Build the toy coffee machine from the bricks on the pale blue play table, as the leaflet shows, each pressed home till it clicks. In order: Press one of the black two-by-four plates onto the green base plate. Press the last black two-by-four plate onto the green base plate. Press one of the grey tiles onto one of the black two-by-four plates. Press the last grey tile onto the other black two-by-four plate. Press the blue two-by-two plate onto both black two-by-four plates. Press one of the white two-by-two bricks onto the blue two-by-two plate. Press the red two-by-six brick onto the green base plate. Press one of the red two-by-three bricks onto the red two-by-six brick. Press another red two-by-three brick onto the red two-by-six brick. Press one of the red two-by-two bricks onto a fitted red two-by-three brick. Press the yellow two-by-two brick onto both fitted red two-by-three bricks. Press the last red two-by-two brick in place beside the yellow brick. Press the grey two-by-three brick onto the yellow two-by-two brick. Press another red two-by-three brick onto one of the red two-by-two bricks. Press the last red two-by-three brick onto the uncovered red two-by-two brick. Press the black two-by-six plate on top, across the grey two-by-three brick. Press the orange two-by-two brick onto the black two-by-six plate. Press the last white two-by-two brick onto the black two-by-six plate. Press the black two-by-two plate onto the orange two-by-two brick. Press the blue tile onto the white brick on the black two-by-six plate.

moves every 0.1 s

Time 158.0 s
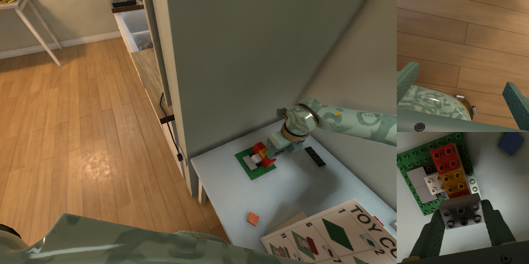C554 R570631322500600500594500535047e616550273 L415715214466593486460500592110e428597193

R484507516501492500500
R492505508
hold
hold
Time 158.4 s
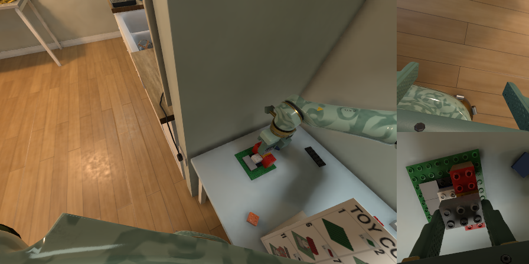C554 R566633326500600500591500542047e611551277 L415715214466593486460500592110e428597193

hold
hold
R501502499
R501504499
R501505500
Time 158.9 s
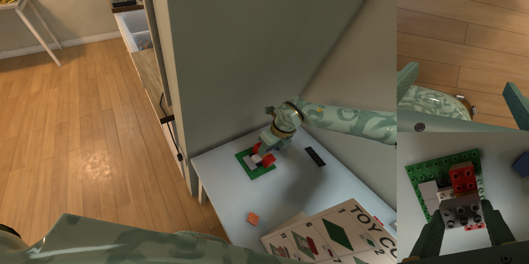C554 R566634326500600500591500542047e611552277 L415715214466593486460500592110e428597193

R500505500
R500504500
R500503500
R500503500
